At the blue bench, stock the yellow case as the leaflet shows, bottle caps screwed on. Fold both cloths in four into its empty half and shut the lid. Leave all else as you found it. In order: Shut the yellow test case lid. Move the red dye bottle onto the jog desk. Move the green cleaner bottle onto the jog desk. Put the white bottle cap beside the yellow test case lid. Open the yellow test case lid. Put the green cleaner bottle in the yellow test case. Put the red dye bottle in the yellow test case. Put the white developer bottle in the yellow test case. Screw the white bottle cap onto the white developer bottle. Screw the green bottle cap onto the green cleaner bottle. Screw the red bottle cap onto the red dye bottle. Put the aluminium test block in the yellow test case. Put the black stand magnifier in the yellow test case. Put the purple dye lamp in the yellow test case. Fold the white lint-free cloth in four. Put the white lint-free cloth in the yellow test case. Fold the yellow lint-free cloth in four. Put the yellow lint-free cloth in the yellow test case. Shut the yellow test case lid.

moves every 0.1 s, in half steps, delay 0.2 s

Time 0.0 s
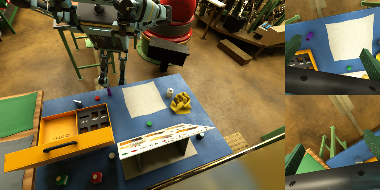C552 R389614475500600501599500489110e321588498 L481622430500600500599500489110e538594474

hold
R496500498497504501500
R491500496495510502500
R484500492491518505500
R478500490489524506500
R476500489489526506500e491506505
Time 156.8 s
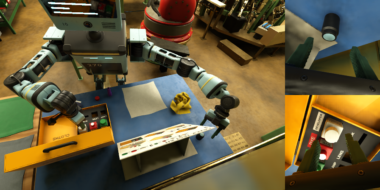C552 R425676334500600500416500554047e357637367 L598685326467585460577500436069e574639412

R502490529500436500503e490486502
R503490532500432500500e490484502
R503492532500432500500
R501492531499432502500
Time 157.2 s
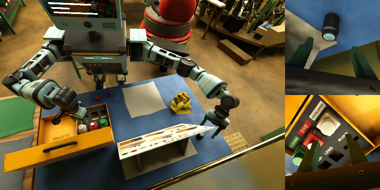C552 R425675339500600500402500518050e355635367 L598685326467585460577500436069e574640412

R501490531499430502500e489478504
R502492534500430500500e494472504
R504494535502432501503e492488503
R506496536502432501500e497496501
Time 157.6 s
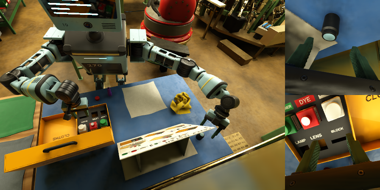C552 R425672347500600500409500459050e353631368 L599685326467585460577500436069e574639412

R504498535500432500500e500504500
R506494536500432500500e500502500
R505500537500432500500
R505498537500430500500
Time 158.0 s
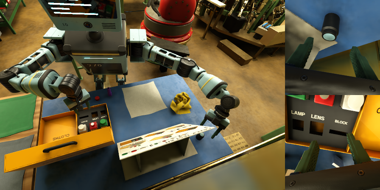C552 R426672354500600500436500423053e352631368 L599685326467585460577500436069e574640412

R505498537500430500503
R507500538500432500500e502488501
R507502538502432501500e499478502
R507502538502432501500e504488500
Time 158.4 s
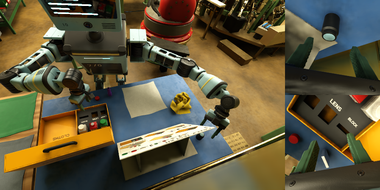C552 R428671362500600500484500401056e352631368 L598685326467585460577500436069e574640412

R507502538500432500500e507498499
R508502539500430500500e508506497
R508504541500430500500
R506508540500432500500
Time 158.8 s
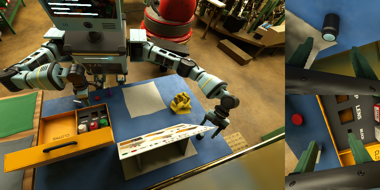C552 R429672370500600500536500407056e353630368 L599685326467585460577500436069e574639412

R506506540500432500500
R505508542500432500500
R507508543500432500500
R507510543502432501500
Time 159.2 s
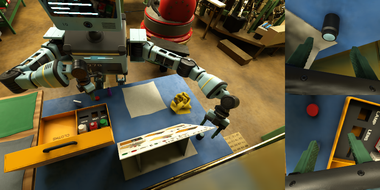C552 R430673381500600500582500443056e356633367 L598685326467585460577500436069e574639412

R506510540502432501500
R507514538500430500500e520510496
R506522536500430500500e515514496
R504540526500432500500e510528498
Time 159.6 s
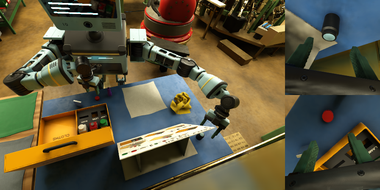C552 R432675389500600500599500486056e360635366 L598685326467585460577500436069e574640412

R502554514500436500500
R499552506500450500500
R499540502500466500500
R500522500500482500500
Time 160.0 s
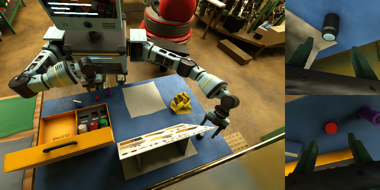C552 R432685393500600500594500535056e361642366 L599685326467585460577500436069e574640412

hold
hold
R500510500
R498520499500500500495
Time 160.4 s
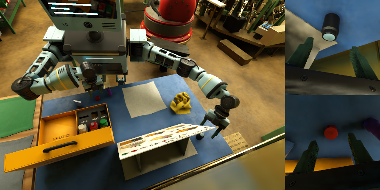C552 R432689393500600500589500546056e361644366 L598685326467585460577500436069e574639412

R496528500
R496534500498500499496
R498536499
R498534499500500500497
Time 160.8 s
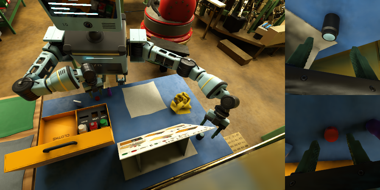C552 R432694393500600500589500546046e360648367 L598685326467585460577500436069e574640412

R498528499
R498520499
R498510499
hold
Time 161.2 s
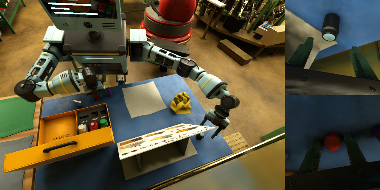C552 R432701393500600500589500546044e359652368 L598685326467585460577500436069e574640412

R500500500
hold
R500500500500500500460
R500500500500500500460
R500500500500500500462
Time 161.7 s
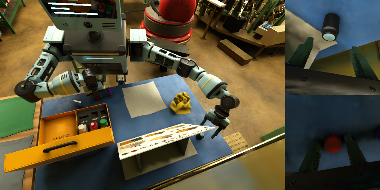C552 R431701393500600500589500546038e359652368 L598685326467585460577500436069e574640412

hold
hold
hold
R500480500500498500500
R500456500500496500500
